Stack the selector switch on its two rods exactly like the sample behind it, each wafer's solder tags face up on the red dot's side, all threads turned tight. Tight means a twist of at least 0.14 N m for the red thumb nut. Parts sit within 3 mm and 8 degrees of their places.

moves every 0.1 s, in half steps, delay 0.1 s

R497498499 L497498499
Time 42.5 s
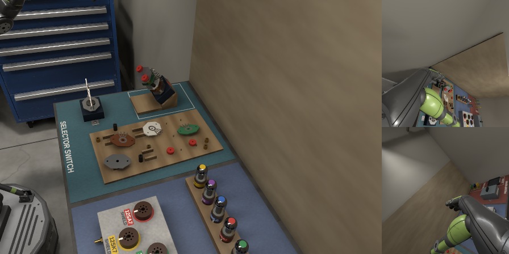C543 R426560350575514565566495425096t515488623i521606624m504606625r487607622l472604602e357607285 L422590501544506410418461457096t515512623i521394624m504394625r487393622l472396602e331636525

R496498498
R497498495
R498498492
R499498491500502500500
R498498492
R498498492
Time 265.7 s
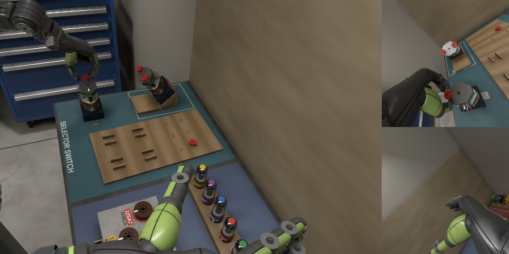C543 R517560291555514582583495445096t515488623i521606624m504606625r487607622l472604602e465607210 L432637445499600500430499428028t515474624i523432625m507431625r490460566l478461559e339594442

L503500501500394500500
L502502499501390502500
L500502500501404502500
L500502500501428502500
L498502501501458502500
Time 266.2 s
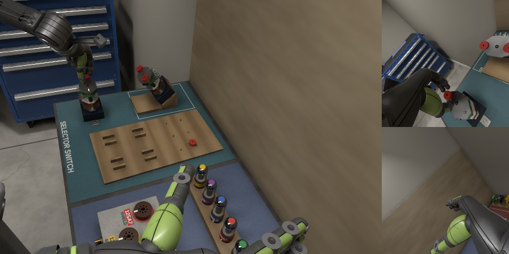C543 R517560291555514582583495445096t515488623i521606624m504606625r487607622l472604602e465607210 L432637445500600501510501400028t515474624i523432625m507431625r490460566l478461559e364585450

hold
L497498499
hold
Lt500496500i500503500m500504500
Lt500495500i500504500m500505500
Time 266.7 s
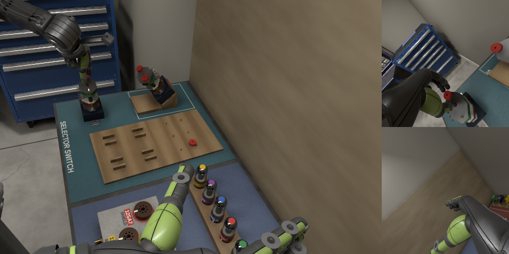C543 R517560291555514582583495445096t515488623i521606624m504606625r487607622l472604602e465607210 L432637446499600501516501401026t515474624i523433625m507432625r490460566l478461559e366584450

Lt500495500i500504500m500505500
Lt500496500i500504500m500505500
Lt500497499i500501500m500502499
Lt501492497i500503499m499504498r500500498l500500498
Lt501487496i499505498m499506497r500500497l501500497
L499498498500516500500r500500497
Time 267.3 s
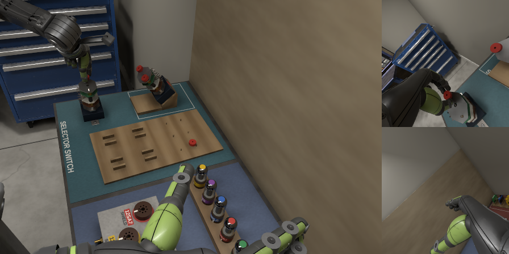C543 R517560291555514582583495445096t515488623i521606624m504606625r487607622l472604602e465607210 L432637445499600501516501401016t515468624i524438625m506437625r490460565l478461558e366584450

L497498499500538500500r500500497l501499497
L497498499499566498500t501490497r500500497
L497498499499588498500r500500497l500500498
L497498499500600500500t500489497r500500497l500500498
L497498499500602500500e398542459
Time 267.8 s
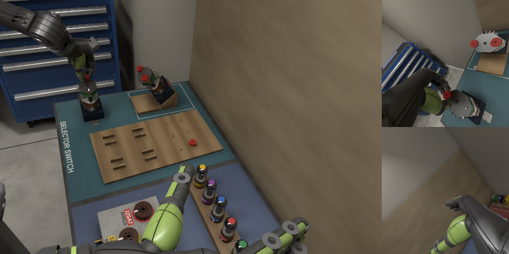C543 R517560291555514582583495445096t515488623i521606624m504606625r487607622l472604602e465607210 L432638445500600500463500407015t516467624i523438625m506438625r490460560l479460554e347590446

L497498499500600500500t500488496i499506498m500506498r500499497l500499498
L499498498499596498500t500486495i499507498m500507497l500499498
L497498499500594500500t500484495i499508498m500508497
L500498500500592500500t500485495r500499499l500499499
L500498500500590500500
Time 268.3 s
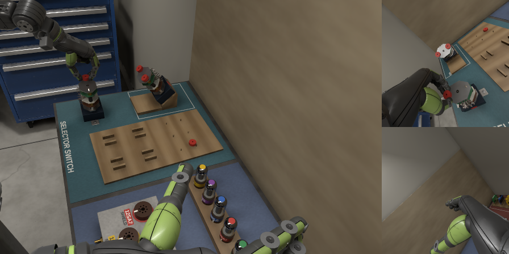C543 R517560291555514582583495445096t515488623i521606624m504606625r487607622l472604602e465607210 L432638445499600500404499471014t516467624i523438625m506438625r490459557l478459551e333595438

L500498500499590498500r499499499
L500498500500592500500
L500498500500596500500
L500498500500600500500
L499498498500604500500
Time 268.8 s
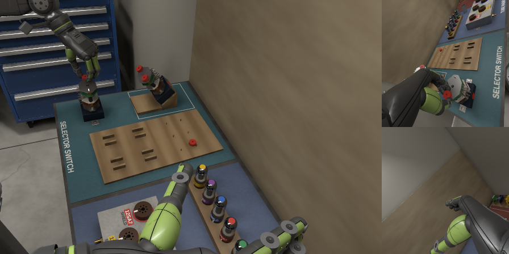C543 R517560291555514582583495445096t515488623i521606624m504606625r487607622l472604602e465607210 L431638445498600500415498553014t516467624i523438625m506438625r490458556l478458551e343591444

L499498498500604500500
L501498497498602501500t498491497i499505498m500505498r500499500
L501498497500604500500e597470518
L499498498500604500500t499489497
L500496500502604499500t500486496i499505499m500506498e587470506
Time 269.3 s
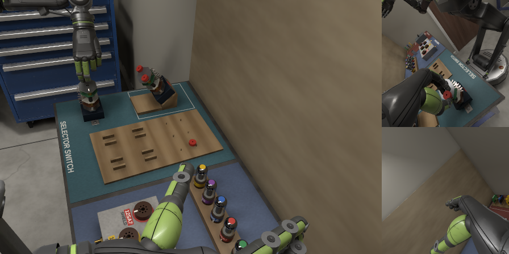C543 R517560291555514582583495445096t515488623i521606624m504606625r487607622l472604602e465607210 L431638446498600500494500600015t514468624i523438625m506438625r490457556l478458551e366584450

L501498497501604502500t500485495i499506498m500507497
L499496498501598502500t500484495i499507498
L499498498500580500500t500483495i499508498m500509497
L498498497502560499500
L498496497502534499500t500485495i499507498m500508497
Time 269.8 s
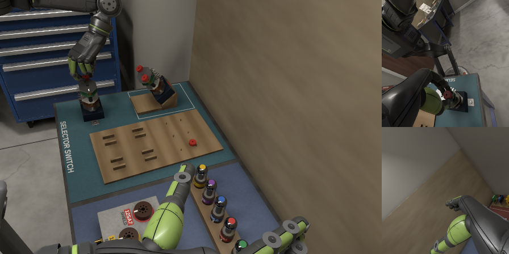C543 R517560291555514582583495445096t515488623i521606624m504606625r487607622l472604602e465607209 L432638446498600501571501571014t514467624i523438625m506438625r490457556l478458551e381581450

hold
L499498498t500486495i499505498m500506497
Lt500490497i499504499m500504498
Lt500494498i500502499m500503499
Lt500498500i500501500m500501500
L499496498500496500500t500501500i500499500m500499500e502490499
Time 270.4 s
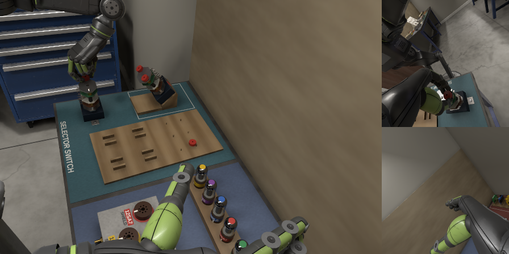C543 R517560291555514582583495445096t515488623i521606624m504606625r487607622l472604602e465607209 L432637446498600501577501564016t515468624i524438625m507438625r490457556l478458551e382581450

L497494499500480500500t500503500i500497500m500497500
L497494499500456500500t500504500i500495500m500495500
L497494499500430500500t500505500i500494500m500495500r500501502l501502502
L497496499502410499500i500497500r500502506l500501503
L496496500502400499500r500501504l501502506
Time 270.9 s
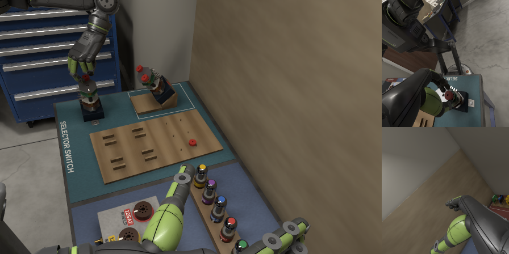C543 R517560291555514582583495445096t515488623i521606624m504606625r487607622l472604602e465607209 L432637446498600501539500592027t514474624i524432625m507432625r490459559l478460553e375582450

L495498499500396500500
L496496498500396500500r500500502l500500502
L499498498500398500500l500500502
L499498498501398497500r500500502
L498498497501398497500r500500502l501501502
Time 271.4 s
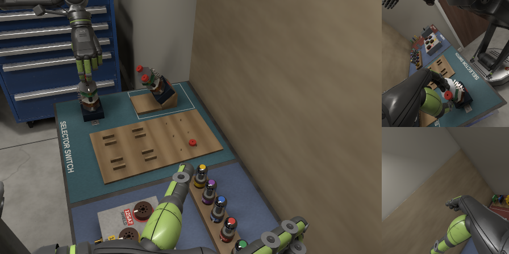C543 R517560291555514582583495445096t515488623i521606624m504606625r487607622l472604602e465607209 L432637446498600501447498585028t514475624i524432625m507431626r490459563l478461558e352588447

L498498497500398500500r500500502e418534468
L498498497500398500500r500500502
L498498497500402500500e444532469
L500496496500404500500r500501501
L502496496501408497500r500501501
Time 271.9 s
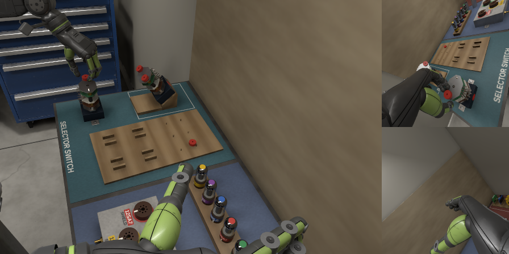C543 R517560291555514582583495445096t515488623i521606624m504606625r487607622l472604602e465606209 L431636445498600500400498509028t514475624i524432625m507431626r490459565l479461559e335596439

L500500500500410500500
L500498500500408500500
L502498499500406500500
L503498501502404499500
L503498501502400499500
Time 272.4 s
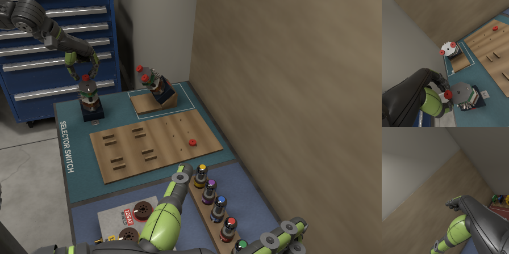C543 R517560291555514582583495445096t515488623i521606624m504606625r487607622l472604602e465606209 L432636445499600500428499431028t514475624i524432625m507431626r490460566l479461559e338593441

L503500501500398500500
L503502501500396500500
L501502502501404502500
L500502500501424502500e586474516
Re505506504 L499502498501448502500
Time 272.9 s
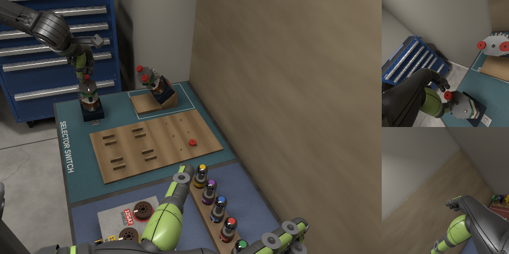C543 R517560291555514582583495445096t515488623i521606624m504606625r487607622l472604602e465606209 L432637445500600501505501400028t514475624i524432625m507431626r490460566l479461559e363585450

L497500499501474502500e532488502
hold
hold
hold
hold
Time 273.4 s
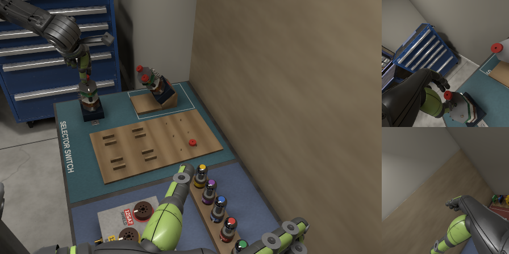C543 R517560291555514582583495445096t515488623i521606624m504606625r487607622l472604602e465607210 L432637445500600501517502401028t514475624i524432625m507431626r490460566l479461559e366584450

Lt501496500i500503500m499504500
Lt501495500i500504500m499506500
Li500504500
Lt500496500i500504500m500505500
Lt500500499i500499500m500501500
Lt500494498i499502499m500504498r500500499
Lt501487496i499505498m500506497r500500497l500499498
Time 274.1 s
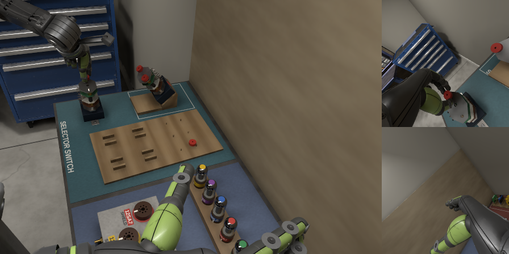C543 R517560291555514582583495445096t515488623i521606624m504606625r487607622l472604602e465607210 L432637445499600501516501401017t515469624i523436625m506438625r490460566l479461559e366584450

Lt501490498i499504499m500505498l501500497
Li500504499m500505498r500500497l501499497
L500498500500516500500t501490497r500500497l501499497
L500498500498538501500i500505499m500506498r500500497
L498498501497566499500t501489497i499505499r500500497l500500498
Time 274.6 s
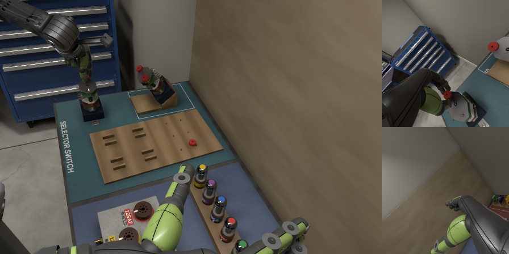C543 R517560291555514582583495445096t515488623i521606624m504606625r487607622l472604602e465607210 L432637445499600501504501400015t516468624i524438625m506438625r490460561l479460555e363585450

L497498499499590498500r500499497l500500498
L497498499499600498500
L499500498500602500500t500488496m500506497r500499498l500499498
L499500498500600500500t500486495i499506498m500507497r500499498e418534461
L499498498500598500500t500484495i499507498m500508497
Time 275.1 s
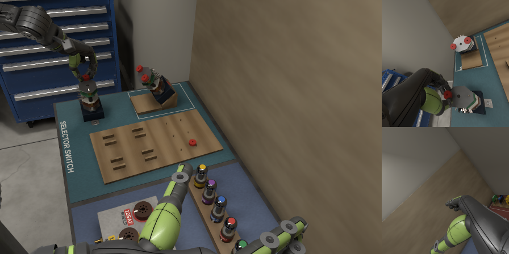C543 R517560291555514582583495445096t515488623i521606624m504606625r487607622l472604602e465607210 L432638445499600500426499433014t516467624i523438625m506439625r490459557l479459552e338593441

L499498498499596498500i499508498r500499499l500499499
L499498498499592498500
L500498500500588500500r499499499
L499500498500590500500
L499500498500592500500t501486496i499507498
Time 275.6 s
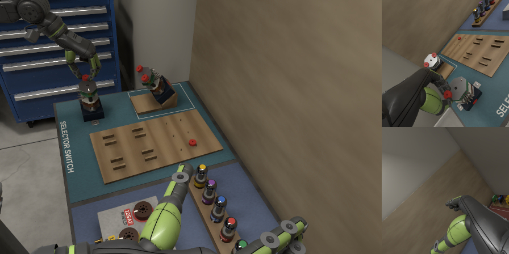C543 R517560291555514582583495445096t515488623i521606624m504606625r487607622l472604602e465607210 L432638445498600500401498512014t515467624i524438625m507439625r490458556l478458551e335594439

L499500498500596500500t501487496i499506498m499508497
L499500498500600500500t501488496m499507497r500499500
L499498498500602500500
L499498498500604500500
L499498498500604500500
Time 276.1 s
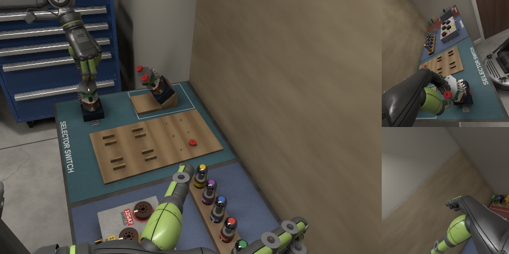C543 R517560291555514582583495445096t515488623i521606624m504606625r487607622l472604602e465607210 L431638446498600501449498586014t516467624i524438625m506439625r490457556l478458551e352588447

L499498498500604500500
L499498498500604500500t500486496e593474511
L499498498500604500500
L499498498500602500500t500486495i499506498
L499498498501598502500e566484497
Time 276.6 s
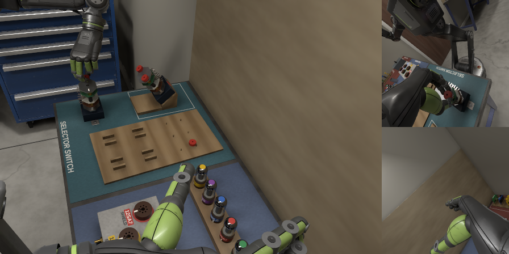C543 R517560291555514582583495445096t515488623i521606624m504606625r487607622l472604602e465607210 L432638446499600501541500591014t516467624i524438625m506439625r490457556l478458551e375583450

L497498499501580502500
L497498499500558500500
L497498499500532500500t501484495i499507498m500507497
hold
hold
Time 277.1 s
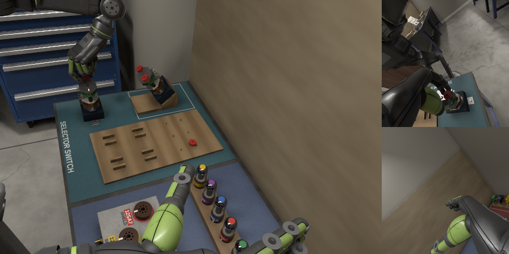C543 R517560291555514582583495445096t515488623i521606624m504606625r487607622l472604602e465607210 L432638446498600501577501563014t515467624i524438625m506439625r490457556l478458551e382581450

hold
L497496499t500492498i499504499m500504499
L497496499500496500500t500500499i499500500m500501500
L497494499500480500500t500502500i500498500m500498500
L497494499500458500500t500504500i500496500m500496500
L497494499502430499500i501495500m500496499
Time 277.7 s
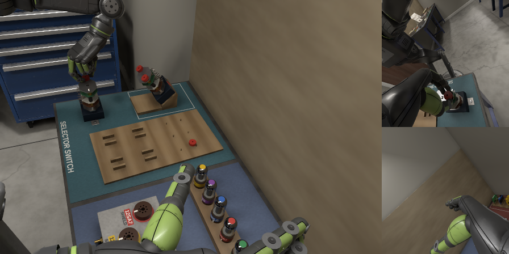C543 R517560291555514582583495445096t515488623i521606624m504606625r487607622l472604602e465607210 L432637446498600501566501575019t515470624i523436625m506437625r490457556l478458551e380582450

L497494499502408499500t500503500i500497500e443504502
L497496499501398497500m500497500r500500503l500501501
L497498499499398498500t500502500i500499500r500502506l501502505
L497498499499398498500r500501504l500501504
L499498498500398500500r500502505l501502504
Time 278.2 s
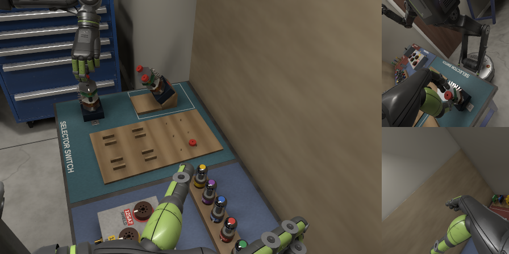C543 R517560291555514582583495445096t515488623i521606624m504606625r487607622l472604602e465607210 L431637446498600501481499598026t515474624i524432625m506432625r490458561l478460555e361586449

L498496497502400499500l501502503
L498496497502398499500r500502503l501501503
L498496497502398499500r500500502
L498498497499398498500r500500502e431528467
L498498497499400498500l500500501
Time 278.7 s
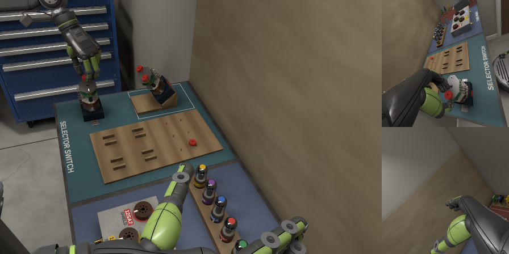C543 R517560291555514582583495445096t515488623i521606624m504606625r487607622l472604602e465607210 L431637445498600501409498542027t515474624i524432625m506432625r490460565l479461558e339593442

L501498497499406498500
L501498497500408500500e476512484
L501498497500410500500l500499501
L502498499502408499500
L502500499500408500500
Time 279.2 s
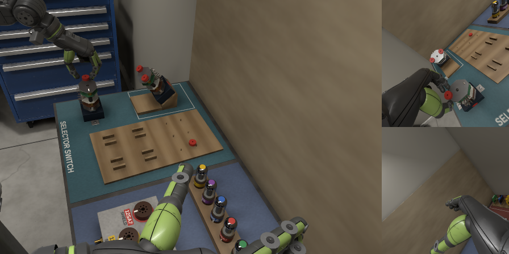C543 R517560291555514582583495445096t515488623i521606624m504606625r487607622l472604602e465607210 L431637445499600500408499460027t515474624i524432625m506432625r490460566l478461560e333595439

L503498501500404500500
L503498501500400500500
L503498501502398499500
L501502502501396502500
L501502502501404502500
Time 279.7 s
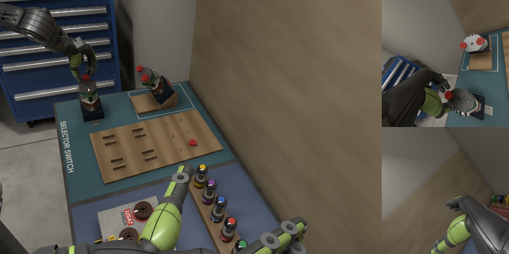C543 R517560291555514582583495445096t515488623i521606624m504606625r487607622l472604602e465607210 L432637445500600500476500403027t515474624i524432625m506432625r490460566l478461560e353588448

L500502500501424502500
L499502498501448502500
L499502498500474500500
L497500499
hold
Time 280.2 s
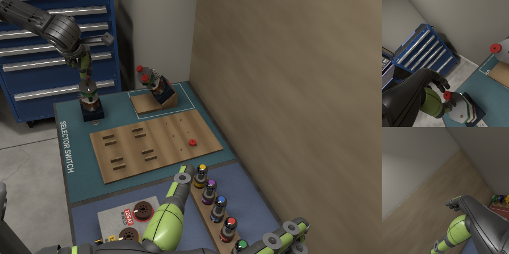C543 R517560291555514582583495445096t515488623i521606624m504606625r487607622l472604602e465607210 L432637445500600501517501401027t515474624i524432625m506432625r490460566l478461560e366586450

hold
Lt500497500i500504500m501505500
hold
Lt500497500i500504500m500505500
Lt500497500i500504500m500503500
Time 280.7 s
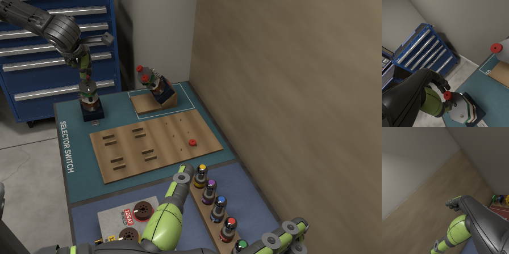C543 R517560291555514582583495445096t515488623i521606624m504606625r487607622l472604602e465607210 L432637446500600501516501401020t515471624i524436625m507437625r490460566l478461560e366586450

Lm500501500
Lt500497501
Lt500499500m500502499
Lt501492498i499504499m500506498r500500498l501500498
Lt501486495i499507498m499509497r500500497
Lt501484494i499508497m499509496r500500497l501500497
L499498498500508500500t501484495i499509498m499509497r500500497
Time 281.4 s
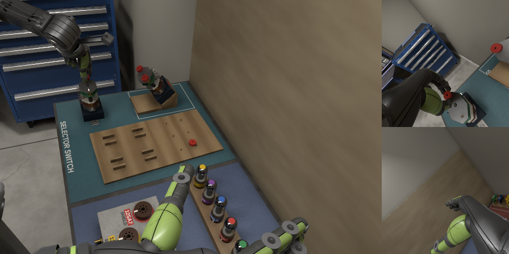C543 R517560291555514582583495445096t515488623i521606624m504606625r487607622l472604602e465607210 L432637446500600501516501401014t515468624i524439625m506439625r490460564l479461558e366586450

L499498498500526500500r500500497l501500498
L497498499500550500500t501484495i498509497r500500497l500500498
L497498499498578501500t501485495i498507497r500500497l500500498
L496498498498596501500t500488496i498506498m500507497l500500498
L496498498500602500500t500489497i499505498r500499497l500499498e390530461
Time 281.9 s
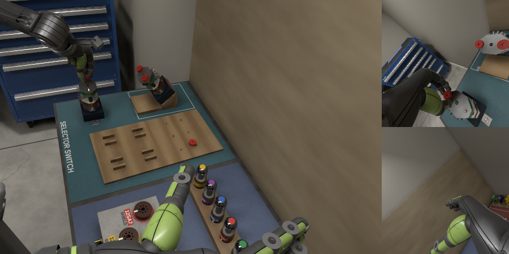C543 R517560291555514582583495445096t515488623i521606624m504606625r487607622l472604602e465607210 L432637445499600500472500404013t516468624i524440625m505440625r490460560l479461554e350589447

L496500498499602498500i499506498m501506497l500499498
L497500499499600498500t499490497m501506498l500499498
L497498499499594498500r500499499
L497498499499590498500
L497500499500586500500
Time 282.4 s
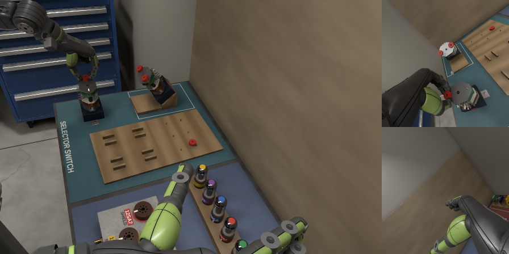C543 R517560291555514582583495445096t515488623i521606624m504606625r487607622l472604602e465607210 L432638445499600500407499463014t516468624i524439625m507439626r490459557l478459552e333593438

L497500499498586501500r499499499l500499499e512506504
L498498501498590501500t499490497
L498498501497592499500r500499499
L497500499498598501500
L498500501498602501500r500499500
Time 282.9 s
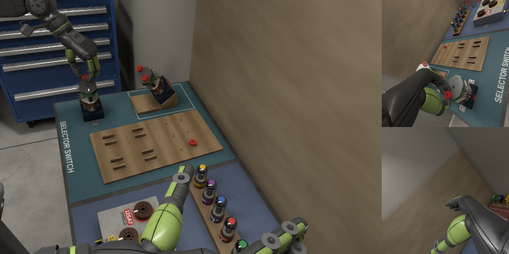C543 R517560291555514582583495445096t515488623i521606624m504606625r487607622l472604602e465607210 L432638445499600501410499543014t516468624i524439625m507439626r490458556l478458551e341592443

L498498501498604501500t499491497
L498498501498604501500
L500498500499604503500
L500498500499604503500
L500498500499604503500t500489497m499508497e592480510
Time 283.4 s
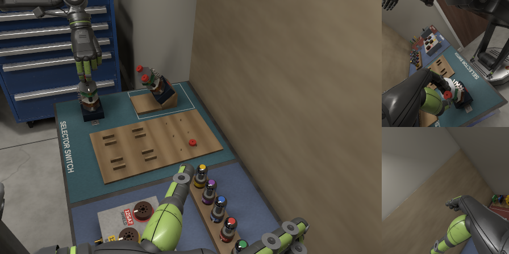C543 R517560291555514582583495445096t515488623i521606624m504606625r487607622l472604602e465607210 L431638446499600501483499598014t515468624i524439625m507439626r490457556l478458551e363586450

L500498500499604503500t500488497
L500498500501604502500e574480499
L500498500501594502500
L500496500501572502500t499489497m500507497
L499498498501548502500t499491497
